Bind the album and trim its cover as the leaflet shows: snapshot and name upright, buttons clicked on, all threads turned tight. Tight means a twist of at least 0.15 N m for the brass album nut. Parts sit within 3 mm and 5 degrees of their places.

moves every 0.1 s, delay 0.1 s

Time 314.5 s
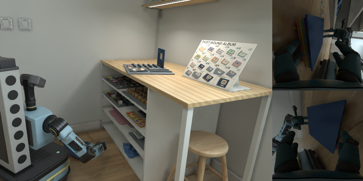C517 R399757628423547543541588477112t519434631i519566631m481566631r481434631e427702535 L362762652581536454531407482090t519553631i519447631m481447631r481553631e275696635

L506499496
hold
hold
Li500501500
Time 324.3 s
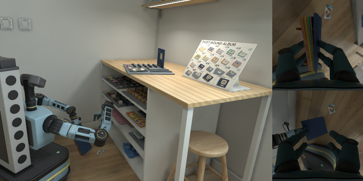C517 R433683620459585534566553446060t519462631i519538631m481538631r481462631e451667531 L384721639534592481590462478022t519505630i519466631m481468631r481505630e292649654

L498495500497492501500
L498493501495486503500
L498492501493482504500
L498491501492479504500e498493500
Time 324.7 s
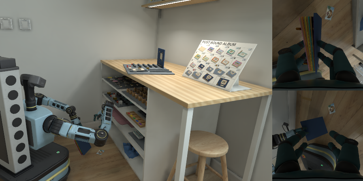C517 R433683620459585534566553446060t519462631i519538631m481538631r481462631e451667531 L384720639534592481592463488022t519505630i519466631m481468631r481505630e292649654

L497490501491478504500e499491500
L497490501491477504500i500546478r500466474e499491500
L497490501491477504500e498492500
L497490501491477504500e498494500
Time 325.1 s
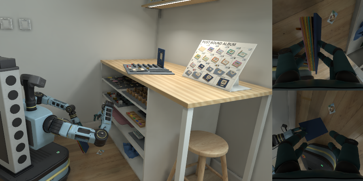C517 R433683620459585534566553446060t519462631i519538631m481538631r481462631e451667531 L383717640534592481594468515022t519505630i519467631m481468631r481505630e291646654

L497490502491477504500e498494500
L496490502491477504500e497495500
L496490502491477504500e496495500
L496490502490477504500e496496500
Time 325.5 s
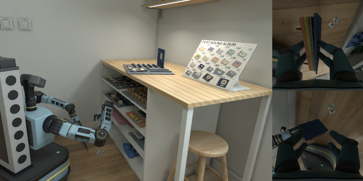C517 R433683620459585534566553446060t519462631i519538631m481538631r481462631e451667531 L382714640535592481587477544022t519505630i519467631m481468631r481506630e290643654

L496490502490477504500e495496500
L495490502490477504500e494496500
L495490502489477503500e491499501
Re499501502 L495490503489478503500e491498501
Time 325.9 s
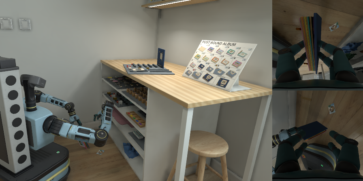C517 R433683620459585534566553446060t519462631i519538631m481538631r481462631e451667531 L381712641535591480575485564022t519505630i519467631m481468631r481506630e288642654

L495490503489478503500
L494491502489478503500
L494490503489477502500
L494490503489478502500
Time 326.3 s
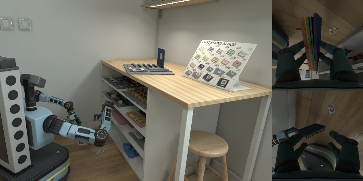C517 R433683620459585534566553446060t519462631i519538631m481538631r481462631e451667532 L379709642538590478554498584022t519505630i519467631m481468631r481506630e284641654

L494490503488478502500
L494490503488478502500
L494490503487479502500
L493489503487479502500
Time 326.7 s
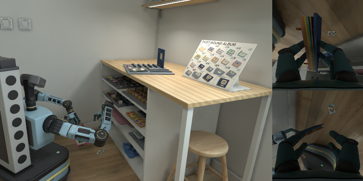C517 R433683620459585534566553446060t519462631i519538631m481538631r481462631e451667532 L378706643541588476535509593022t519505630i519467631m481468631r481506630e282640654

L493489503486479502500
L493488504485479501500
L493488504485480501500
L492488504485480501500
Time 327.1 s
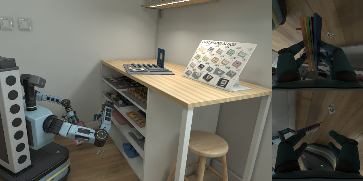C517 R433683620459585534566553446060t519462631i519538631m481538631r481462631e451667532 L376703644545585473512524596022t519505630i519467631m481468631r481506630e277640654

L492488504485480501500
L492488504484480500500
L492488504484481500500
L491488505483482499500
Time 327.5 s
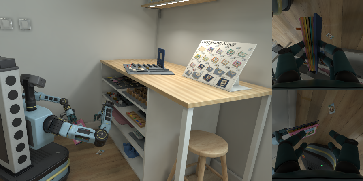C517 R433683620459585534566553446060t519462631i519538631m481538631r481462631e451667532 L374700645550581470490540591022t519505630i519467631m481468631r481506630e272640654

L491488505482482499500
L490488504481483498500
L490487504480484497500
L490487504480485496500
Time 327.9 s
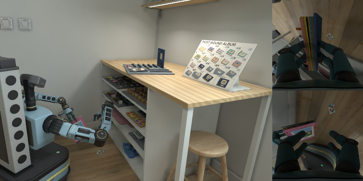C517 R433683620459585534566553446060t519462631i519538631m481538631r481462631e451667532 L371696647558573464472559576022t519505630i519467631m481468631r481506630e265642652

L490487505479486495500
L489487505479488494500
L489487505478489493500
L489487504478489492500
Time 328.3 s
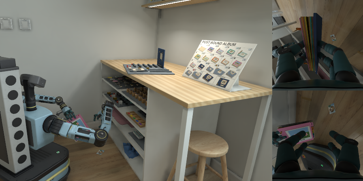C517 R433683620459585534566553446060t519462631i519538631m481538631r481462631e451667532 L368692648566563459466574558022t519505630i519467631m481468631r481506630e260645651

L489487504478489492500
L489488504479490492500
L489488504480491493500
L491490503483492494500
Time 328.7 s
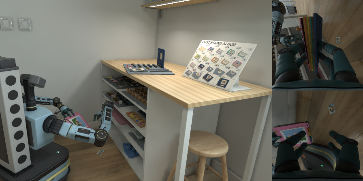C517 R433683620459585534566553446060t519462631i519538631m481538631r481462631e451667532 L365688649575547454466588535022t519505630i519467631m481468631r481506630e253649648

L493491503486494495500
L495494502491496496500
hold
hold
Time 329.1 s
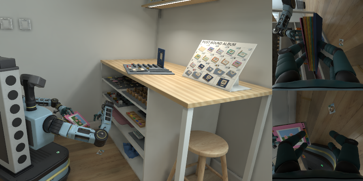C517 R433683620459585534566553446060t519462631i519538631m481538631r481462631e451667532 L363685650580537454468593519022t519505630i519467631m481468631r481506630e250651646

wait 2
L500499499499500499500
hold
L500498499t500474484
R500496500e500497501 L500495500e500494500
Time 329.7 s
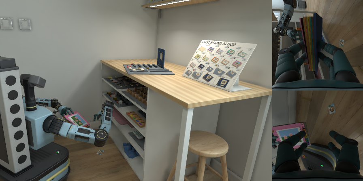C517 R433683620459585534566553446060t519462631i519538631m481538631r481462631e451667532 L363685650581536453469593518022t519505630i519467631m481468631r481506630e249652646

R500493500e500493501 L499492500e500491500
R499488500e500489501 L499488500e500487500
R499484499e500485501 L499484500e500485500
R499480499e500481501 L500479500e500481500
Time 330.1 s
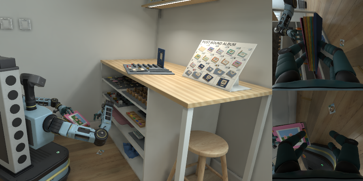C517 R433681620459585534566553446060t519462631i519538631m481538631r481462631e451666532 L363684650581536453469593518023t519506630i519467631m481468631r481506630e249649646

R500476499e500477501 L500475499e500478500
R500472500e500474502 L500471499e500475500
R500468500e500472503 L500468499e499473500
R500468500e500472503 L500468500e499472500
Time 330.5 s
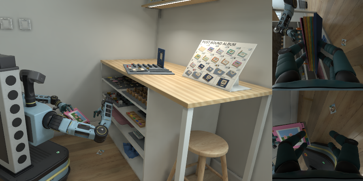C517 R433673620459585534566553446060t519462631i519538631m481538631r481462631e451657532 L363675650581536453469593518023t519506630i519467631m481468631r481506630e249640646

R500469499e500472502 L499469500e499473500
R500471499e500473501 L499471500e500473500
R499472499e500473501 L499471500e500474500
R499472500e500473501 L500471499e500474500
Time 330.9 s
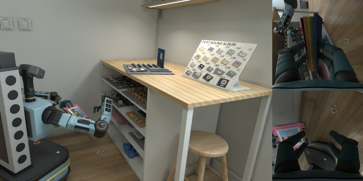C517 R433664620459585534566553446060t519462631i519538631m481538631r481462631e451650532 L363667650581536453469593518022t519506630i519467631m481468631r481506630e249633646

R499474500e500474501 L500473499e500475500
R500475500e500475501 L500474499e500476500
R500475499e500476501 L500474500e500476500
R500475499e500476501 L500474500e500477500
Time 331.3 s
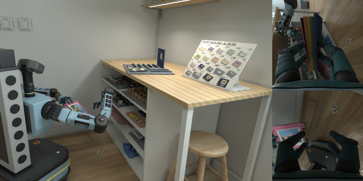C517 R433655620459585534566553446060t519462631i519538631m481538631r481462631e451640532 L363657650581536453469593518022t519506630i519467631m481468631r481506630e249623646

R500476499e499476501 L499475500e500477500
R500474499e499474501 L499473499e500475500
R499471499e500472501 L499471499e500472500
R499472500e500473501 L500472499e500473500
